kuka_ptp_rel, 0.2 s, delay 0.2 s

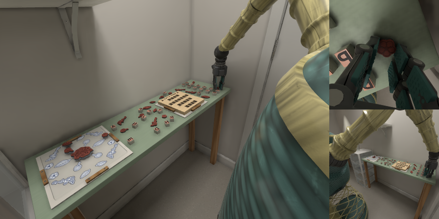R joints 146 42 -25 86 -22 -46 17, 623 -773 25, 0 0 -100, -72 -69 0, 26. Torso joints 503. Base. Camera 158 164 453, 64 -58 -51, -70 -71 -8

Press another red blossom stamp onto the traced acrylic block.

PTP_REL {A1 1.41, A2 -1.59, A3 -0.33, A4 1.32, A5 0.53, A6 -0.57, A7 0.61}
GRIP(0.2)
